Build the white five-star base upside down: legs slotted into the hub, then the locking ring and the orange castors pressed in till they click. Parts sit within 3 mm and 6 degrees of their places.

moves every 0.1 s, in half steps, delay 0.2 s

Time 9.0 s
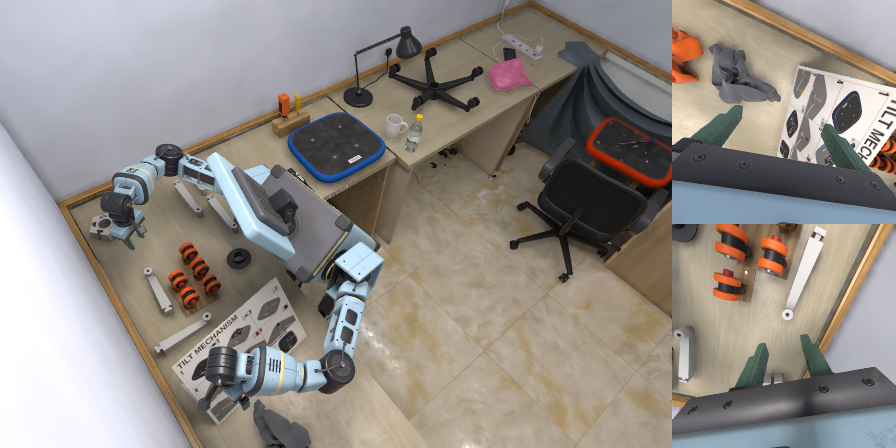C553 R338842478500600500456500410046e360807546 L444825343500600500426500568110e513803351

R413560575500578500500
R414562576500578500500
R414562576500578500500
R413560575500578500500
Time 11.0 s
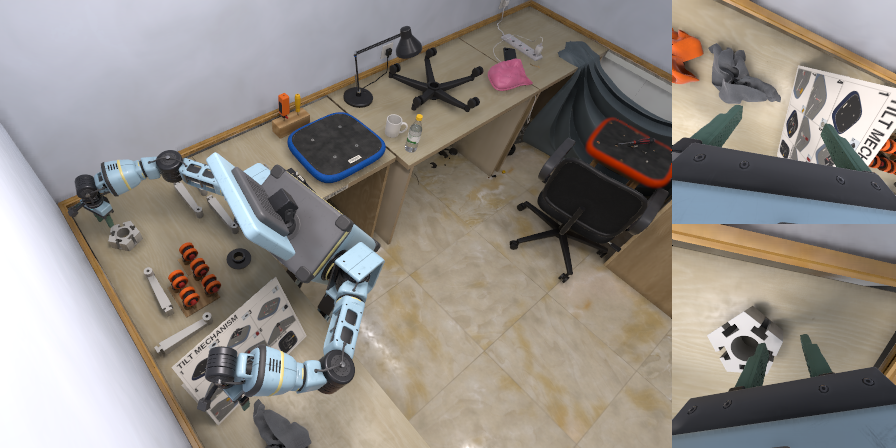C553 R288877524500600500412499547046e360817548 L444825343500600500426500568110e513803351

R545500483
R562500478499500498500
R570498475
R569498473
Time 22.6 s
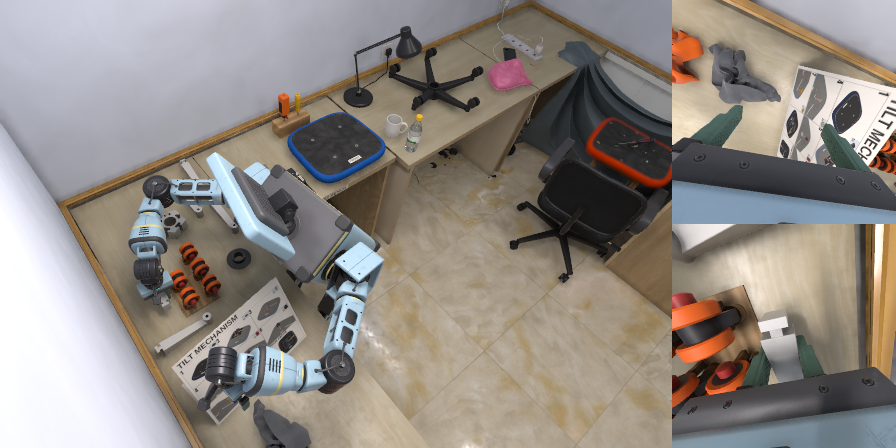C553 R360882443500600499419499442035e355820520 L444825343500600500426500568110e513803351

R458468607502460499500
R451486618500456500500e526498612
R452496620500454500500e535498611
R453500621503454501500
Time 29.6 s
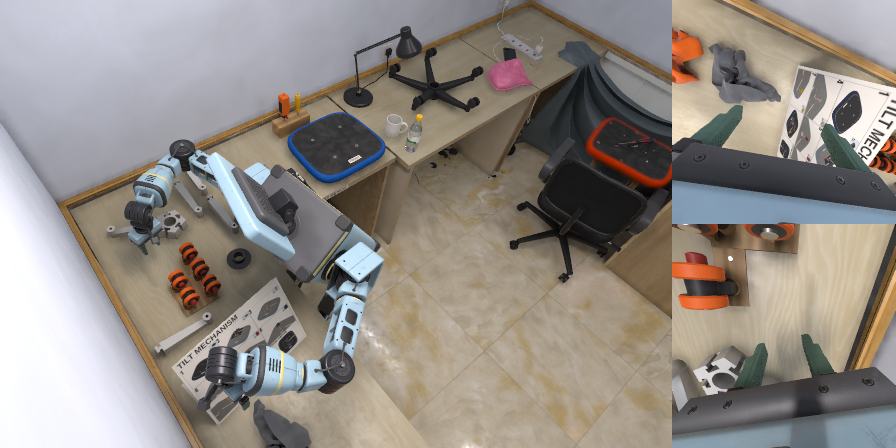C553 R343870486495600496436494423049e367818562 L444825343500600500426500568110e513803351

R546500381491572499500
R546500381491572499500
R546500381491574499500
R545500384490572497500e490494381
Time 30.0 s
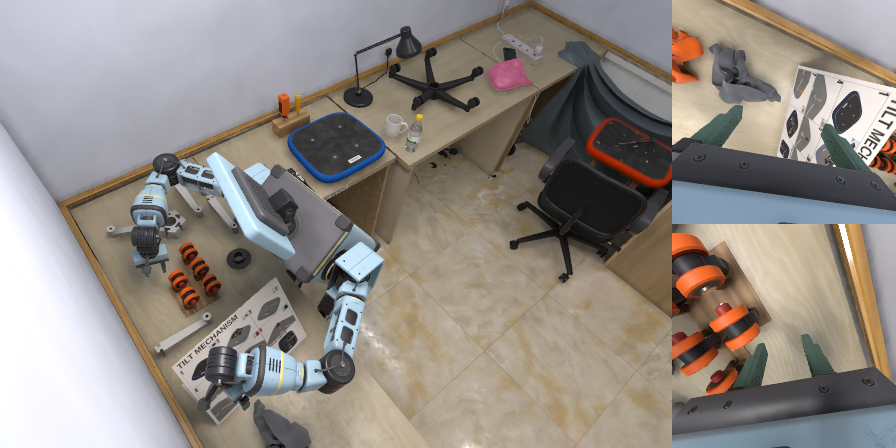C553 R353870460493600494406491468049e357816539 L444825343500600500426500568110e513803351

R547500383489572498500e499494382
R545500384489572498500e508500383
R544502386488570496500e517502388
R541506396488562496500
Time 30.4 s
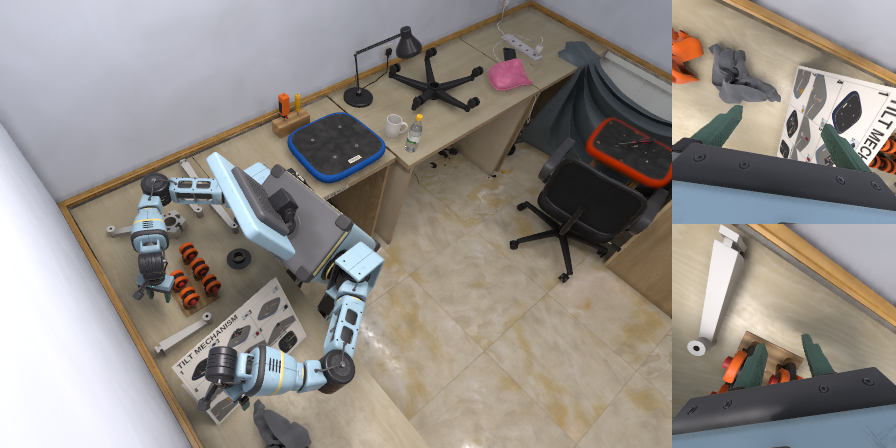C553 R363870433490599492403492523049e355815513 L444825343500600500426500568110e513803351

R536514411490554497500
R526524434493542498500
R517528455495528498500
R508528476497516499500
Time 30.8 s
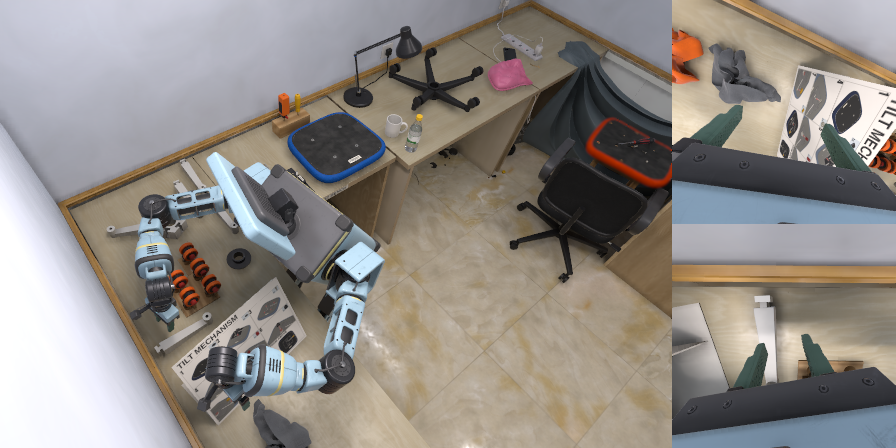C553 R372872410487599490425497566049e359817490 L445825343500600500426500568110e513803351

R503520490
R501510497
R500504500
hold
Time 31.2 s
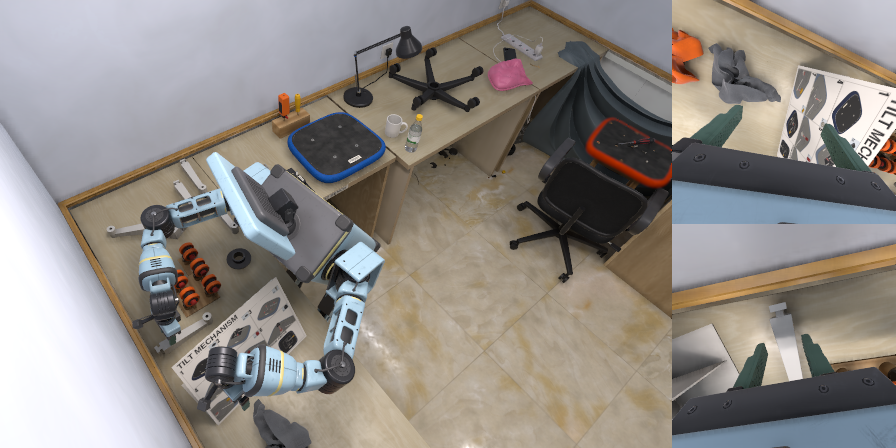C553 R374878403487599489435499576049e362820483 L444825343500600500426500568110e513803351

hold
R502514506
R504530509
R505548509497500499500
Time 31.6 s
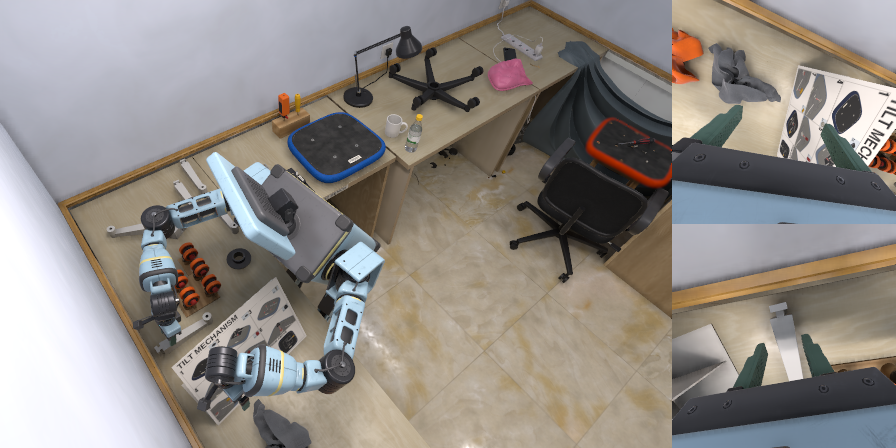C553 R374878403487598489434499576049e362820483 L444825343500600500426500568110e513803351

R504558505
R503556503
R500544500
R500530500
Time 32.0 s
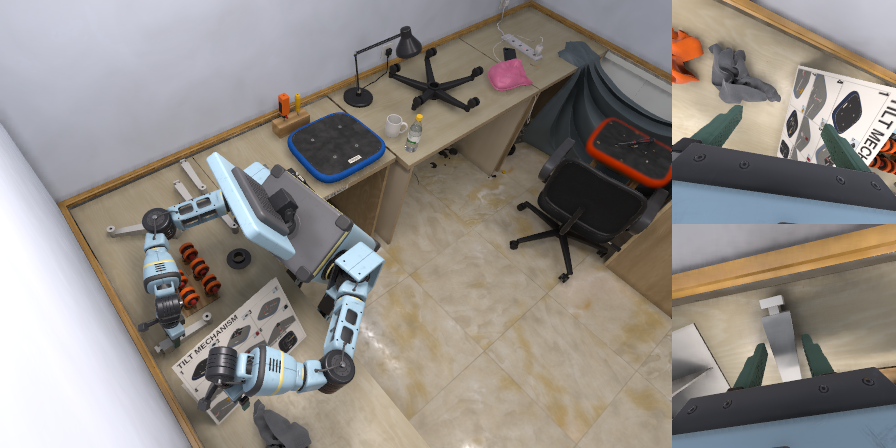C553 R375889405487598488434500576049e362825485 L444825343500600500426500568110e513803351

R500518500
hold
hold
R500500500500500500460
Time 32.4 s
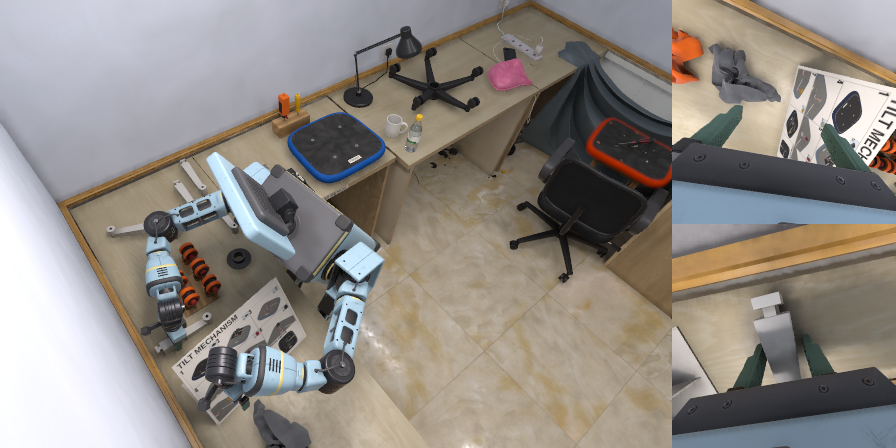C553 R375895405487598488434500576049e362829485 L444825343500600500426500568110e513803351

R500500500500500500460
R500500500500500500461
hold
hold
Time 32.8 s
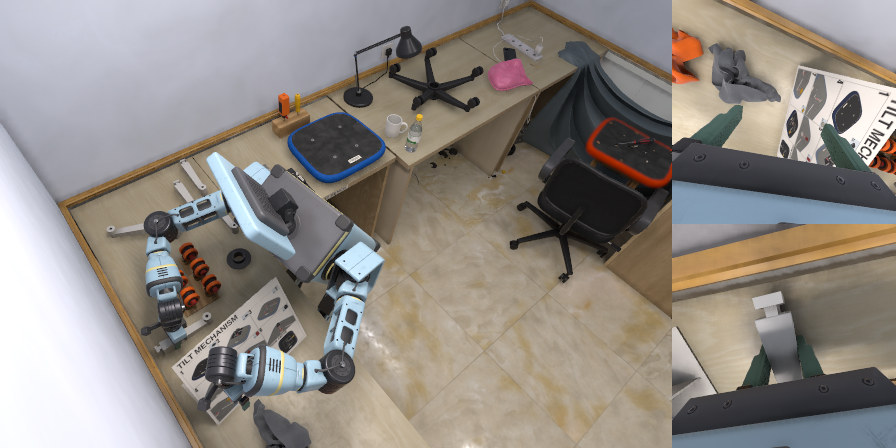C553 R375895405487598488434500576034e362829484 L444825343500600500426500568110e513803351

hold
R500484500e499484496 L500492500
R500464500 L500482500e497486503
R500432500 L501472502e500470506
R500406500 L501468502e498468507
R500394500 L500474500e496478506
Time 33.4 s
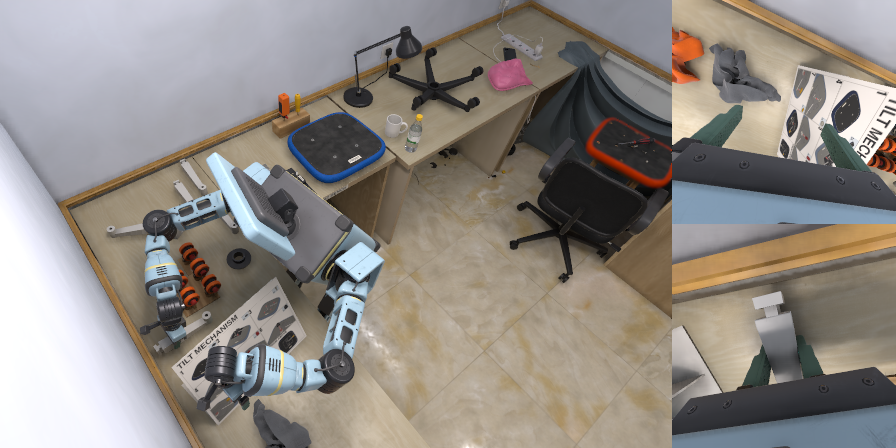C553 R375892405487598488434500576033e362826485 L444823343500600500426500568110e513802352

R500398500 L500484500e500484504
R500414500 L500494500
R500432500
R500454500
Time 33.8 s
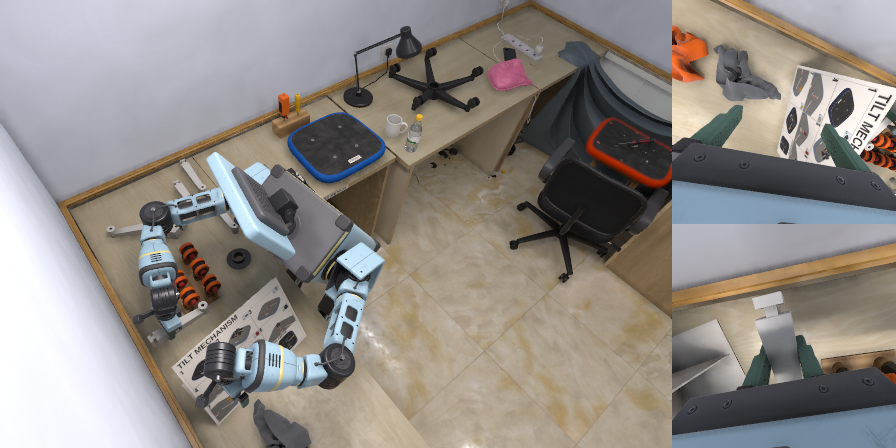C553 R375870405487598488434501575033e361816485 L445818343500600500426500568110e513796353

R500472500
R500488500
hold
hold
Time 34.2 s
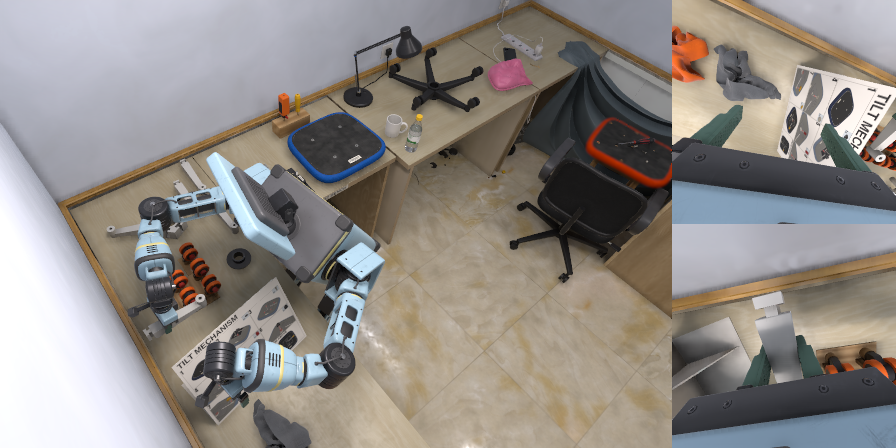C553 R375859405487598488435501576033e361811485 L445818343500600500426500568110e513796353

B496501498
B484502492
B469504485
B456506479
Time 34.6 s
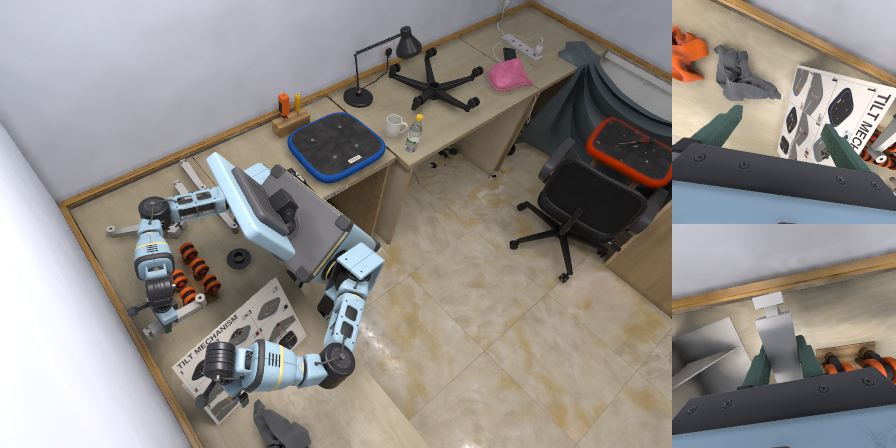C553 R375859405487598488435501576033e362810486 L444818343500600500426500568110e513796353

B449507475
B450507475
B457506479
R499502496502500499500 B469505485
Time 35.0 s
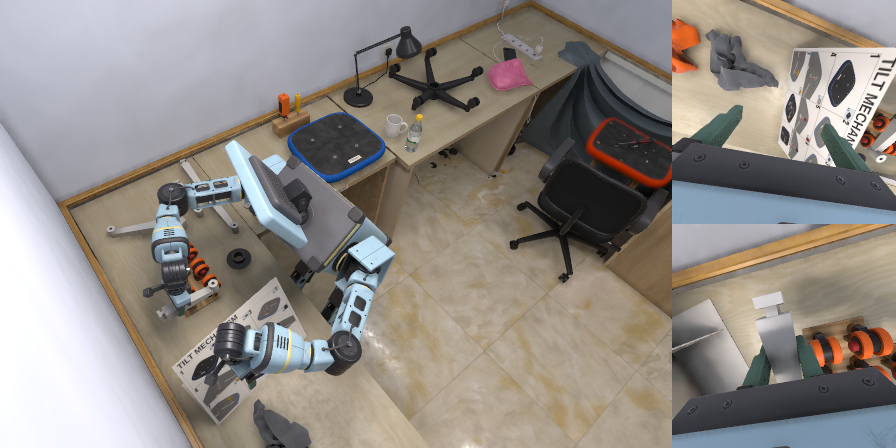C553 R385859424486598489439501580033e376810505 L450818358500600500431500572110e518796364

B485503492
R497502497 B498501492
B504500481
B505500464
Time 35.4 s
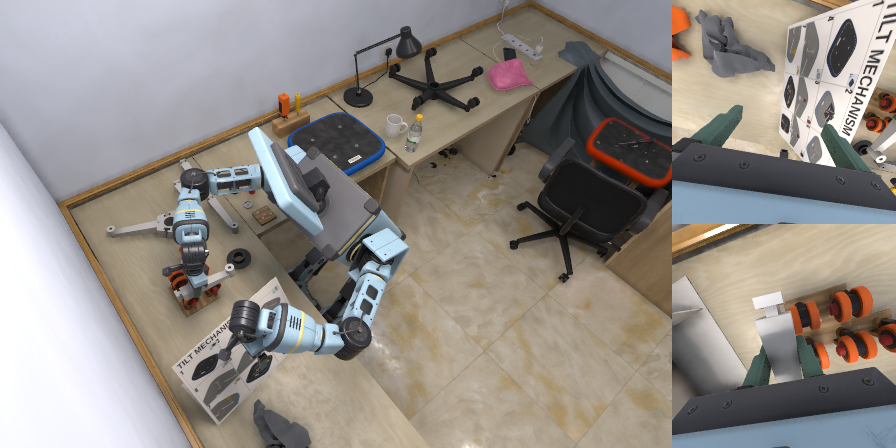C553 R394858439485598489443500582033e388810519 L456817370500600500434500575110e524796372

B504500448
B504500439
B504501436
B504501440
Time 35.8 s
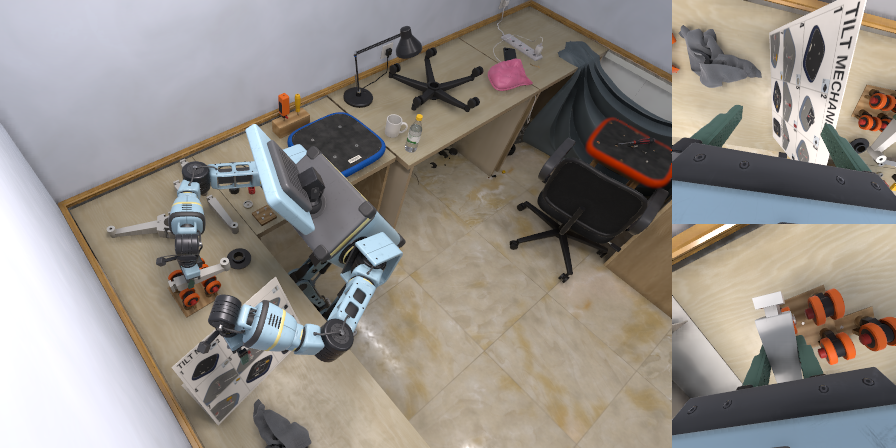C553 R385859451485598492452500588033e389810532 L440818375500600500442500582110e509796371

B504501449
B503500461
B502500477
hold
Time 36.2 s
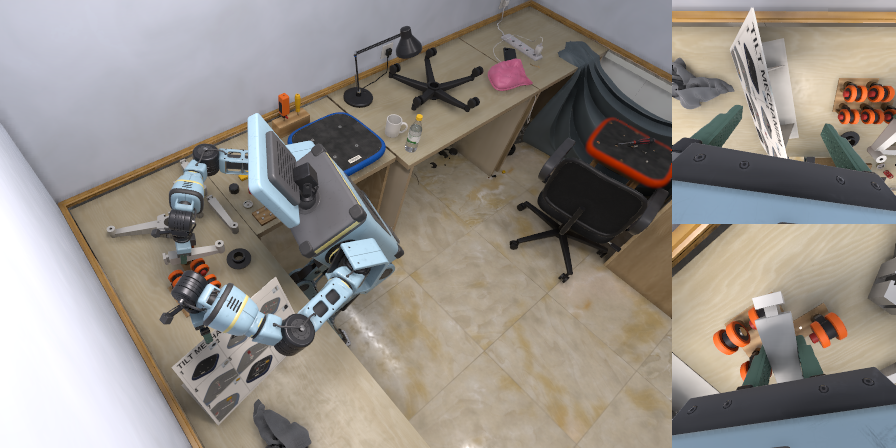C553 R376859475483598494469500595033e394810554 L416818391500600500458500591110e483796375

hold
hold
hold
hold
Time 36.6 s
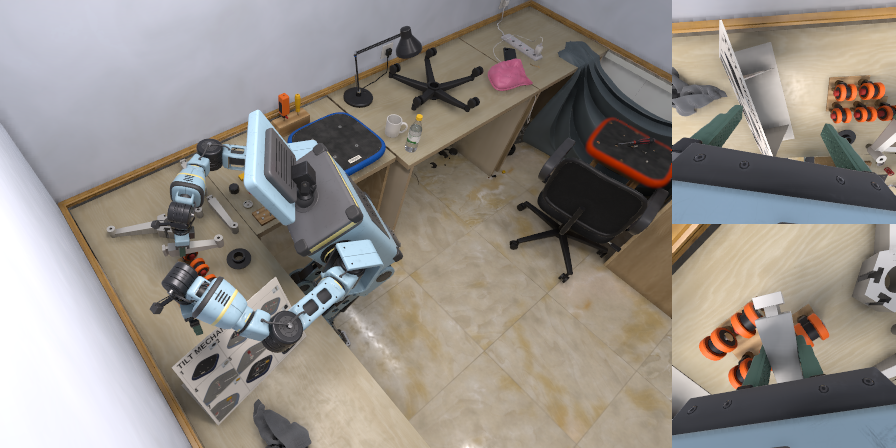C553 R374859481483598495473500596033e396810559 L411818395500600500462500592110e477796376

hold
hold
R495500504499510498500
R489504511499522496500
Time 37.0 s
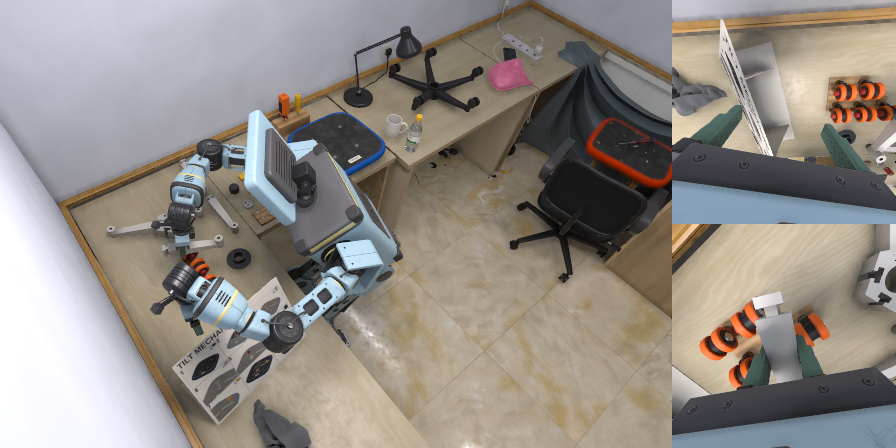C553 R374859481483598495473500596033e396810559 L411818395500600500462500592110e477796376

R478508519500540494500
R468512528499556492500
R462514534499570492500
R458516540500580494500
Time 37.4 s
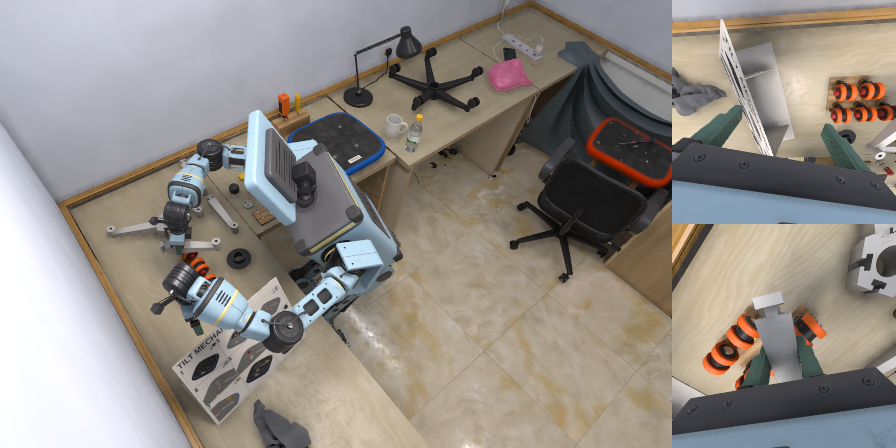C553 R371860484486599498495502600033e396811560 L411818395500600500462500592110e477796376

R456516541502582495500
R456516541502582495500
R457516538503582497500
R457516538506582498500
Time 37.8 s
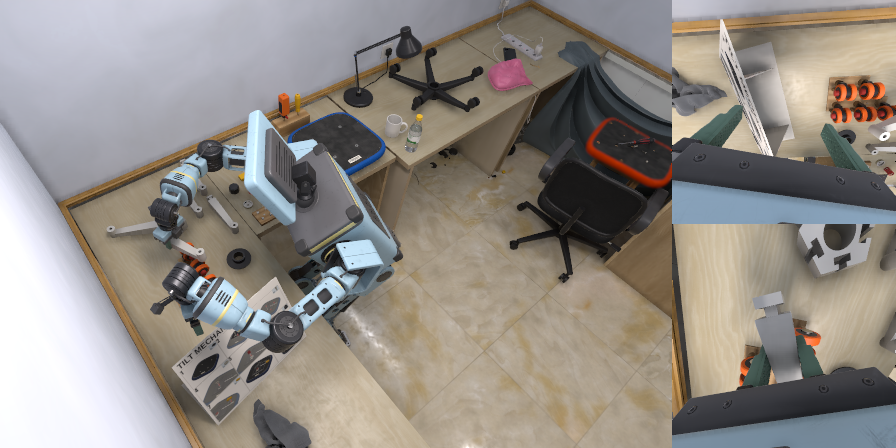C553 R362864493491599505553501585033e395813561 L411818395500600500462500592110e477796376

R458516540506582500500
R457518538507582502500e499502487
R460526535508576503500e502504489
R467532530506564504500
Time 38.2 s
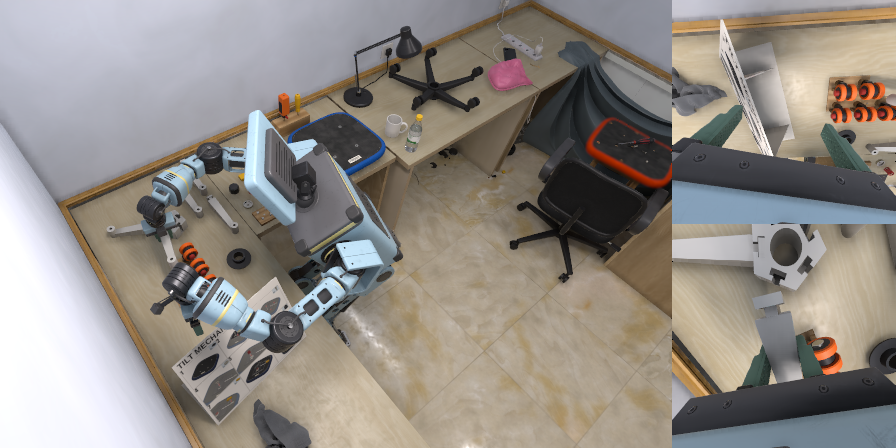C553 R352868502498599512593498536033e395815560 L411818395500600500462500592110e477796376

R475544523505546502500
R482550515505530502500
R492542507503516501500
R498524501
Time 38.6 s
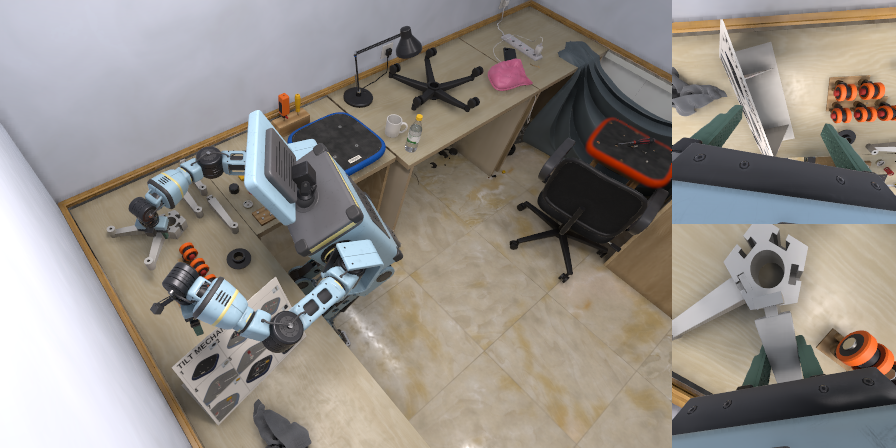C553 R345877508502599517600499493033e395818556 L411818395500600500462500592110e477796376

R500510500
hold
R500498500498500501500
hold
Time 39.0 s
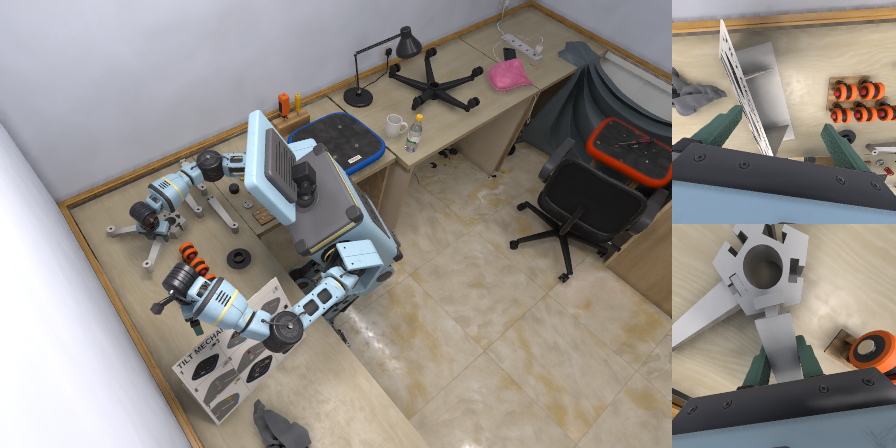C553 R345881509502598518599500489033e395821555 L411818395500600500462500592110e477796376

hold
hold
R498500501
R495504504
R496506506
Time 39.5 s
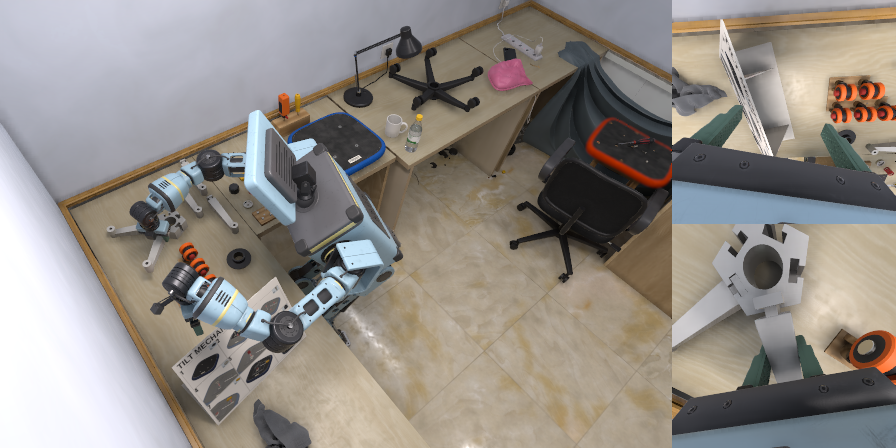C553 R345881509502599517599500489033e395821556 L411818395500600500462500592110e477796376

R496504506501502502500
R497504503
R499506503
R500506500
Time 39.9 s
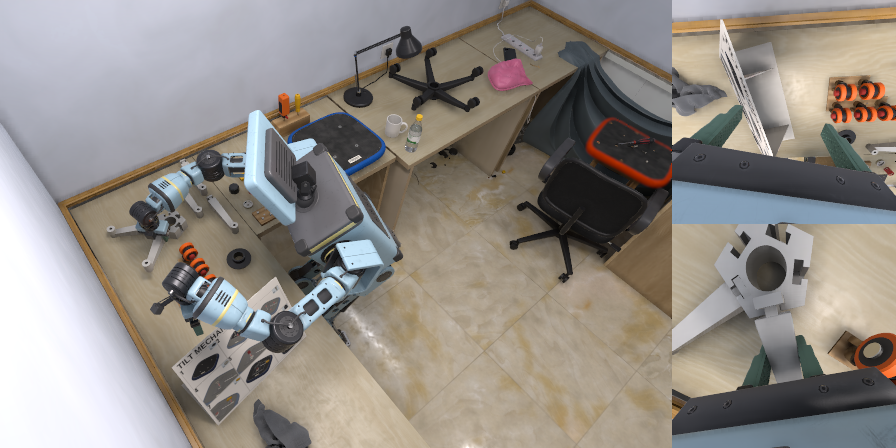C553 R344883510502598517599501488033e395822556 L411818395500600500462500592110e477796376

R500506500
R500506500
R500506500
R500506500
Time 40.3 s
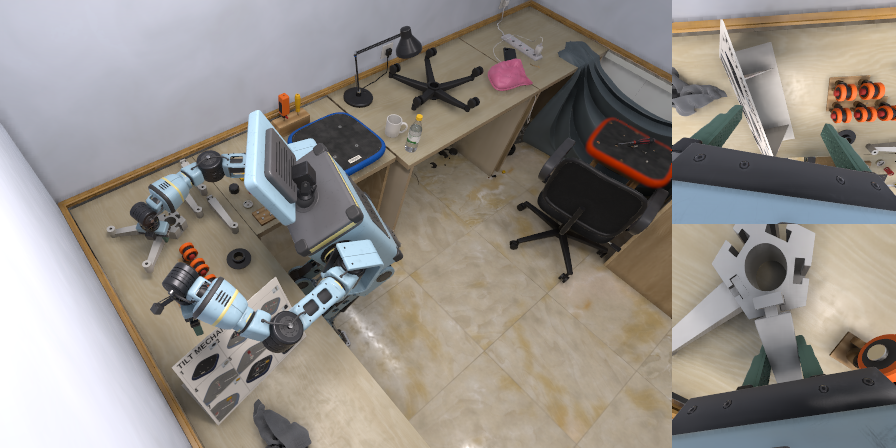C553 R343884510502598518599501488033e395823556 L411818395500600500462500592110e477796376

R500508500
R500508500
R499508498
R499508498
